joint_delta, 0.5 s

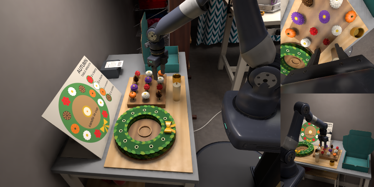R joints 20 35 90 0 56 9, 472 -154 148, -1 0 -100, -49 -87 1, 53. Torso joints 517. Base. Camera 368 629 695, 21 -74 -64, -98 -17 -12

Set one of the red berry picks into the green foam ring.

R500508509499479502500 B500500500
